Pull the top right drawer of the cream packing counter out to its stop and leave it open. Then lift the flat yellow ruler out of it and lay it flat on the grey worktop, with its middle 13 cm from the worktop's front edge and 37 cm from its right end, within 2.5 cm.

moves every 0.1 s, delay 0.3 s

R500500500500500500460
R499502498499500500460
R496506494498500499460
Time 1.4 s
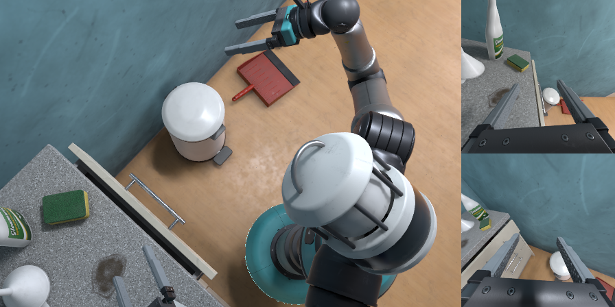C575 R499700368413549508526531591080e582730356 L450705249454544577568462563080e513713157

R492513486496499498466
R487520477493499497500
R483527470490499497500
R480531465488499496500
R479533463488498495500
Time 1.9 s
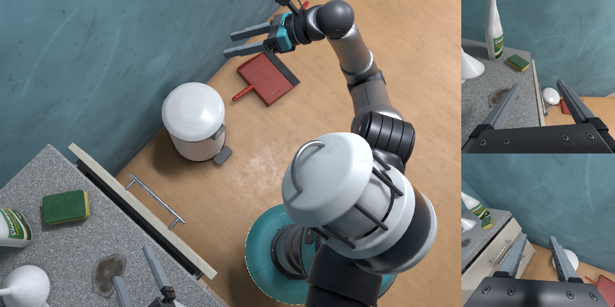C575 R496705362414552504526536589039e582732354 L450705249454544577568462563080e513713157

R478534462488498495500
R478534462488499495500
R479534462488499496500
R479534462487498496500
R479534461487498495500
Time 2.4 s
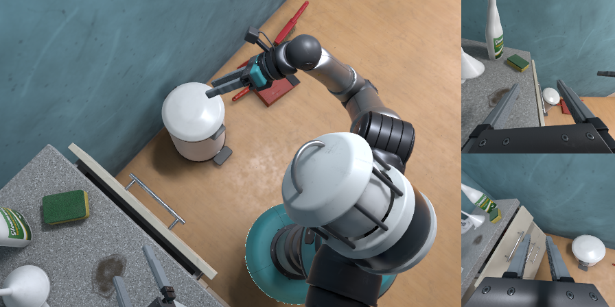C575 R484723342420558489528553580032e578739348 L450705249454544577568462563080e513713157

R478533462488498495500e484516476
R479533462488498495500
R479533462487498496500
R479533462487499495500
R478533463487499495500
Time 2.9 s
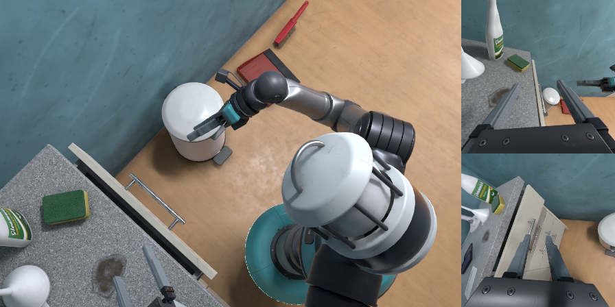C575 R473742321426561472531568567032e571747335 L450705249454544577568462563080e513713157

R476532463487498495500
R477530467488498496500
R477525473491499497500
R482519480493500497500
R488512488496500498500
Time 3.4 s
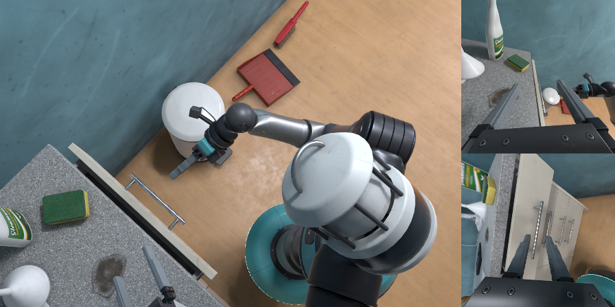C575 R461759301432559456536579550032e563752322 L450705249454544577568462563080e513713157

R494506494498500499500
hold
hold
R500500501
hold
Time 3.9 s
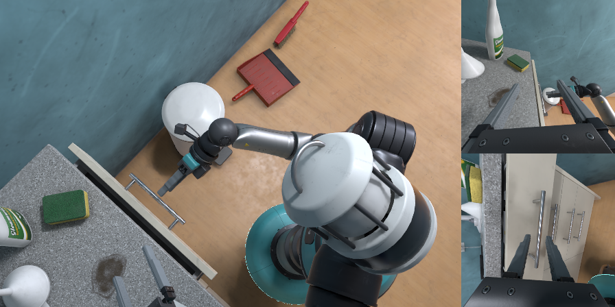C575 R455766294435558451539581544032e558752318 L450705249454544577568462563080e513713157

R499501500
R496504498
R492508496
R486513493
R483516490
R486514490499499500500
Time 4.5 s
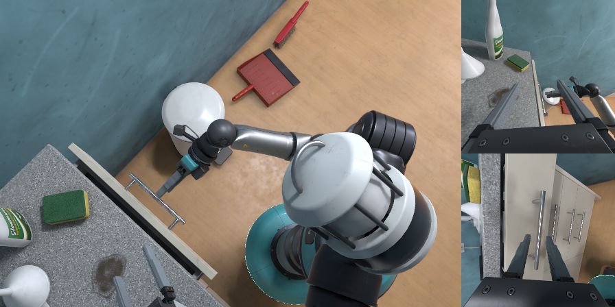C575 R453767294434558451539581544032e557752317 L450705249454544577568462563080e513713157

R491509493
R496504497
hold
R500500500
R500500500501501500468
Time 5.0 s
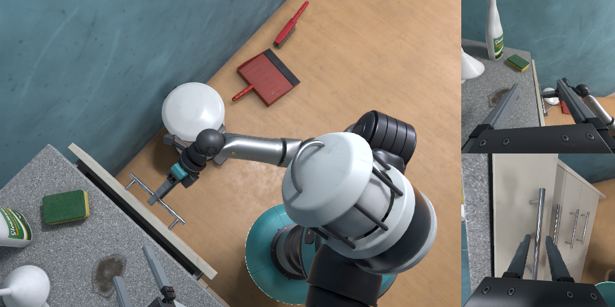C575 R447773290435557450538582543032e552752315 L450705249454544577568462563080e513713157

hold
R500500500500500500500
hold
hold
hold
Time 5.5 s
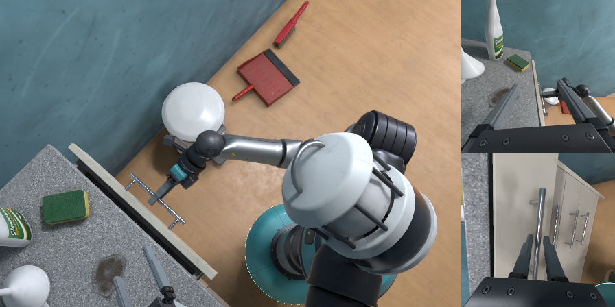C575 R447773290435557451538581544013e552752314 L450705249454544577568462563080e513713157

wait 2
R503500504
R506500507
R512500514
R518500520e516502508
R524500528e521501512
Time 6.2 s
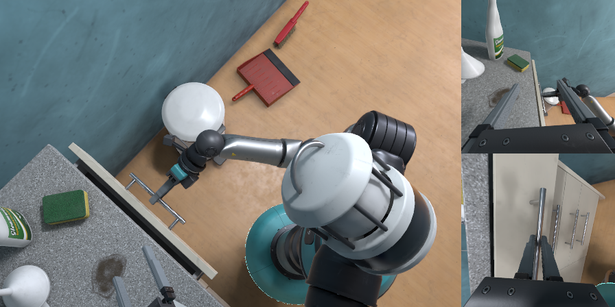C575 R447773291435557451538581544012e553752315 L450705249454544577568462563080e513713157

R528501532500500500500
R531501536
R532501537
R532501538
R531501537
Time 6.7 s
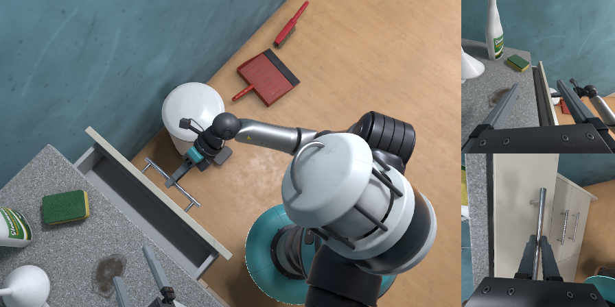C575 R460773305434557450538582544012e565752322 L450705249454544577568462563080e513713157

R531501538e525492514
R531501538e524492512
R532501538
R531501538501501499500
R531501538
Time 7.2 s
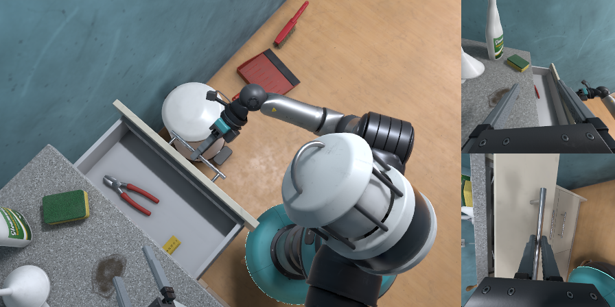C575 R477773324434556450537582543012e579748331 L450705249454544577568462563080e513713157

R531501539
R532501539
R531501539e514490509
R530501538e511491508
R528501536501501499500
